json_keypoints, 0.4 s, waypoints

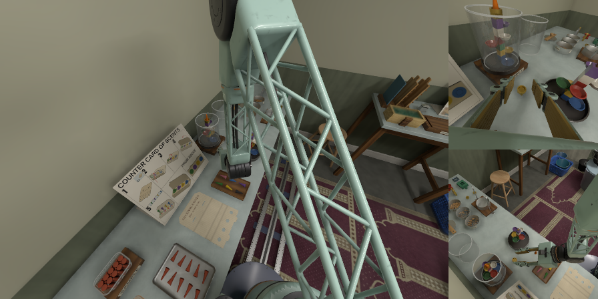R 601 492 86, 67 45 -59, 56 -83 0, 54. Base. Camera 50 244 781, 59 28 -76, 43 -90 0
{"arm": {"points": [520.6, 437.8, 157.2, 579.9, 522.6, 86.1, 621.4, 461.3, 86.1]}, "base": [0.0, 0.0, 0.000]}

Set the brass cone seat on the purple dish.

{"arm": {"points": [538.7, 449.2, 106.2, 597.5, 534.3, 34.9, 639.1, 473.1, 34.7]}, "base": [0.1, 0.0, 0.000]}
